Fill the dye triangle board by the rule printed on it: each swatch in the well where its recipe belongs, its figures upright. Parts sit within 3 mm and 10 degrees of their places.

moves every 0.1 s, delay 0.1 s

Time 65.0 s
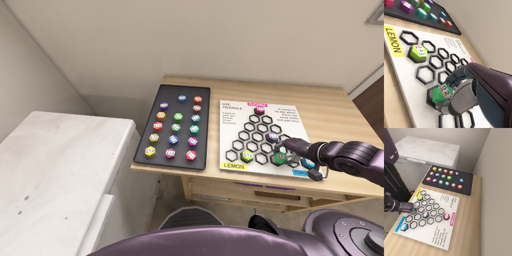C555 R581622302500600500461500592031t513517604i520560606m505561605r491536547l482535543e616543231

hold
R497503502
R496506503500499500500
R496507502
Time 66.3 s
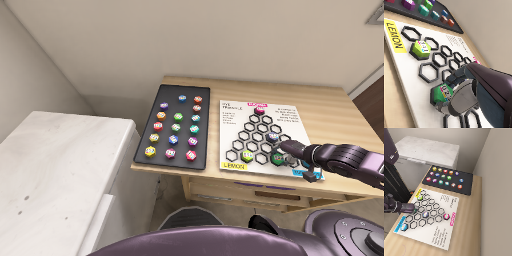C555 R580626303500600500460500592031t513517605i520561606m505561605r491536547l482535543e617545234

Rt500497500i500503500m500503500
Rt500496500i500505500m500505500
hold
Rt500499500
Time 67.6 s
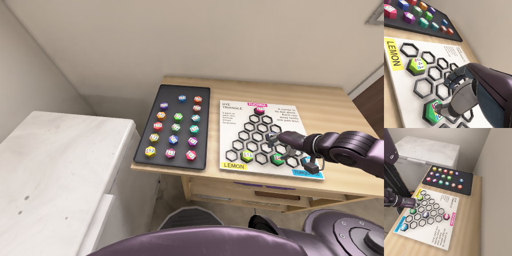C555 R570615307500600500453500589040t513513605i520566605m505566605r492534553l482534548e617547240

R446499524500489500500
R447500524501489500500r500500502l501500501
R447499523501489500500l501499501
R447499523500488500500e482523554
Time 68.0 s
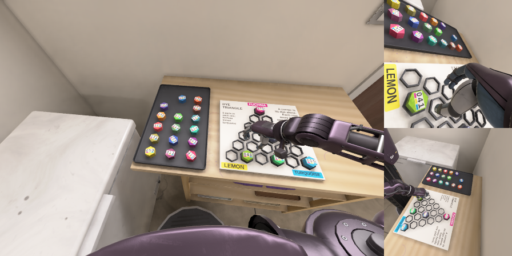C555 R553615315500600500442500582040t513513605i520566605m505566605r492534555l482534549e616555254

R447500523500488500500
R446500524500489500500
R447500523500489500500
R447500523501489500500
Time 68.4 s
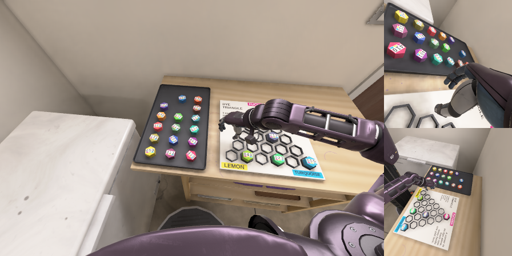C555 R529615326500600499429501570040t513513605i520566605m505566605r492533556l482533550e603566281

R448501522501489500500
R451505521501490500500
R455509519500491500500
R468513513500493500500
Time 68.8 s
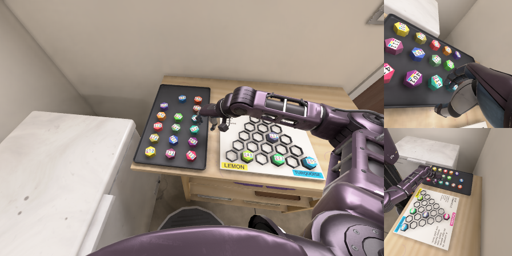C555 R510616335501600500419501559040t513513605i520566605m505566605r492533556l482533550e588571296

R481514507501496501500
R493510502
hold
hold
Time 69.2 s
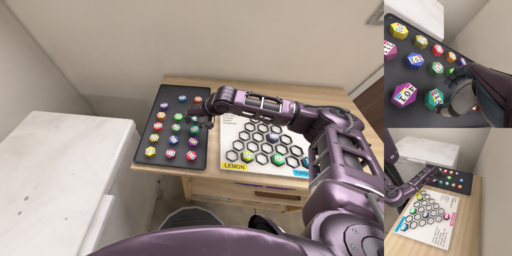C555 R503621338500600500416500555040t513513605i520566605m505566605r492533556l482533550e584574299

R499500499
hold
R499503499500501500500
R500508499500502500500
R500513499500503500500
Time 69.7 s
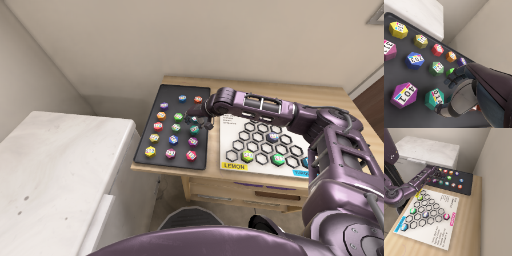C555 R503621338500600500417500556040t513513605i520566605m505566605r492533556l482533550e584574299

R499516499
R499514500
R499511499
R499506499
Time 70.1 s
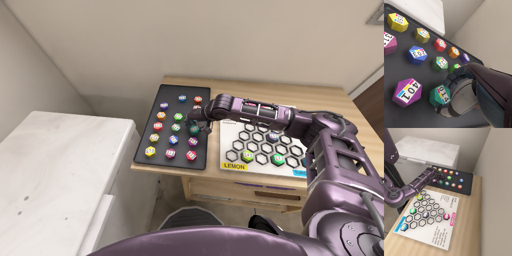C555 R503628338500600500418500557040t513513605i520566605m505566605r492533556l482533550e583578298

R499503499
Re500495502
hold
hold
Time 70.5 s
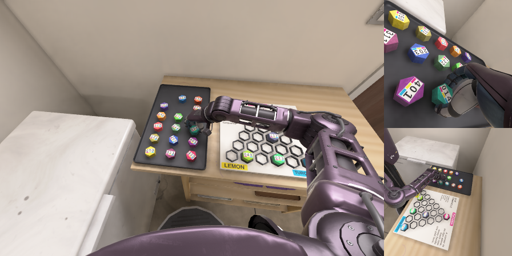C555 R503629338500600500418500557040t513513605i520566605m505566605r492533556l482533550e583577298

hold
hold
hold
R499499499
R500499498
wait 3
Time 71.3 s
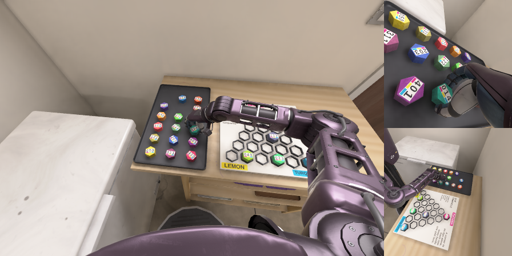C555 R503628337500600500418500557040t513513605i520566605m505566605r492533556l482533550e584577298

Rt500506500i500495501m500494500
Rt500502500i500498501m500498500
Rt500507499i500497500m500497500r500500499l500500499
Rt500501500i500494500m501500500r500501500l500500501
hold
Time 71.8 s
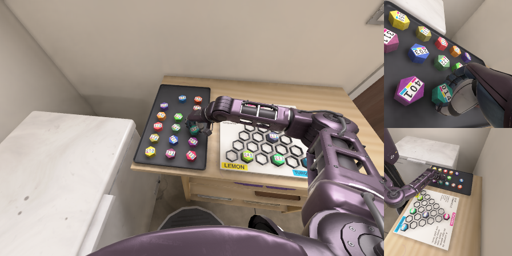C555 R503629337500600500418500557034t513516605i520562605m505563605r492534555l482533550e584577298

Rt500503500i500498500m500498500l500500501
Rt501510498i499498499m499496499r500500498l500500498
Rt502516496i499496498m499494498
R499498499i499494499r500500497l501500498
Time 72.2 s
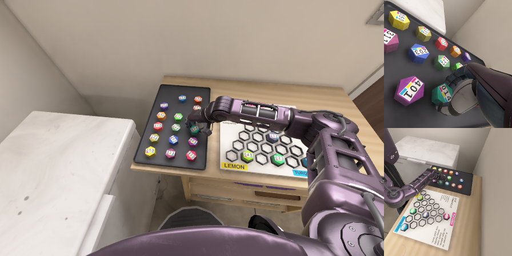C555 R503628337500600500418500557032t513518604i520562605m505562605r492534554l482533549e584577298

R499491499t501514497i499492498m500493498l501501498
R501481499t500512497r500500498
R509472495500502499500r500500498l500500498
R521469491500504499500r500500498l500500498
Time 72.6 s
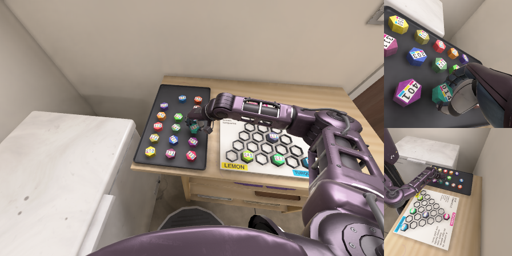C555 R505622337500600500419500558031t513518604i519561605m505561605r492534552l482534547e585574298

R535476485500506500500
R546486481500508500500t501514497i500493499r500500498l500500498
R552494477499509500500
R553497477499509500500
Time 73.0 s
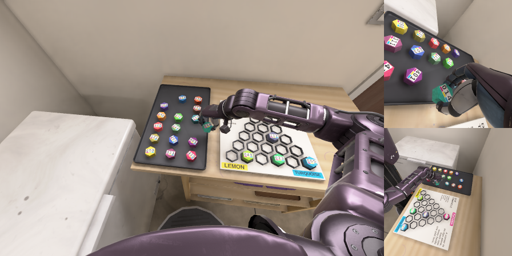C555 R521616330500600500425500566031t512518604i520561605m505561605r492534549l482534545e599568286

R553500478500509500500r500501498l500501499
R554500478500509500500
R554500478500510500500
R554500478499510499500
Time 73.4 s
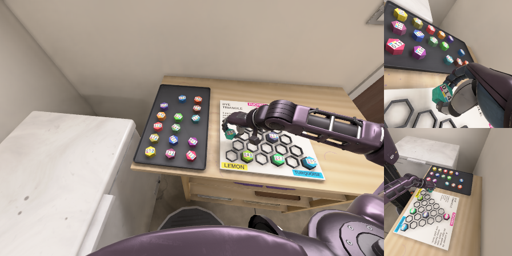C555 R543615322499600501434499575031t512518604i520561605m505561605r492535548l482534544e612561266

R553500478499509499500
R553500478499509500500r499501499l500501499
R554500478500509500500
R554500478500510500500
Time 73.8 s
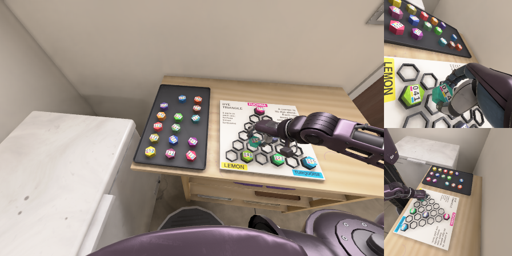C555 R564616313500600500444500583031t512518604i520561605m505561605r491536547l482535543e617550245

R553500478500510499500e499476455
R552501479500509499500
R550504480500509500500
R546508482499508500500
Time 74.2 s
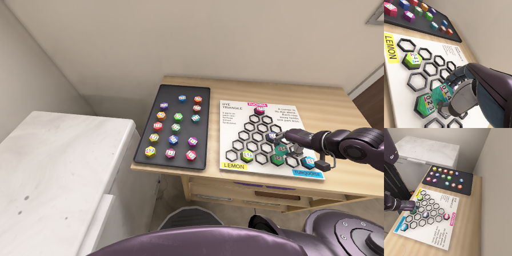C555 R585616305500600500455500589031t512518604i520561605m505561605r491536547l481535543e616541230

R531513488499506500500
R517516494
R505512498500501499500
hold
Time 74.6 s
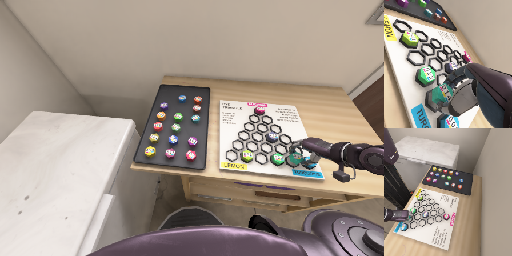C555 R594621301500600500460500592031t512518604i520561605m505561605r491536547l481535543e615539227

hold
hold
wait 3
R498500502
hold
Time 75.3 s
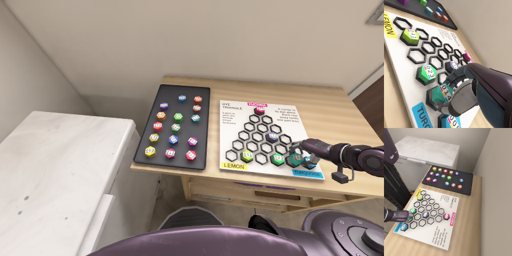C555 R594621301500600500460500592031t512518604i520561605m505561605r491536547l481535543e615539228

hold
hold
R498503500
R499507499
